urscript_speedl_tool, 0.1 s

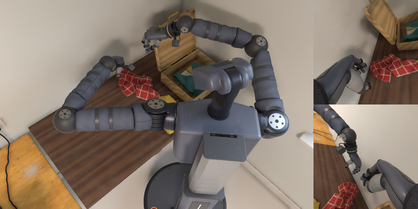R -7 893 927, -26 97 5, -95 -26 17, 0, tips 12 44 121, 23 50 125, 3 51 126, -13 51 122, -27 53 109. L -149 1050 920, 2 100 8, -13 8 -99, 35, tips 14 -21 124, 21 -72 125, 4 -71 125, -13 -72 122, -28 -74 109. Base. Camera 1266, 3 82 57, 100 -4 0

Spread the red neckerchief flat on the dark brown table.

speedl(in_tool([0.000, 0.000, 0.000, 0.00, 0.00, 0.00]), a=5) # right
rq_move(255) # right
set_thumb([0.000, 0.000, 0.000]) # right
set_index([0.000, 0.000, 0.000]) # right
set_middle([0.000, 0.000, 0.000]) # right
set_ring([0.000, 0.000, 0.000]) # right
set_little([0.000, 0.000, 0.000]) # right
speedl(in_tool([0.032, -0.052, 0.187, -0.10, 0.01, -0.16]), a=5) # left
rq_move(164) # left
set_thumb([0.000, 0.000, 0.000]) # left
set_index([0.000, 0.000, 0.000]) # left
set_middle([0.000, 0.000, 0.000]) # left
set_ring([0.000, 0.000, 0.000]) # left
set_little([0.000, 0.000, 0.000]) # left
set_base([0.000, 0.000, 0.00])
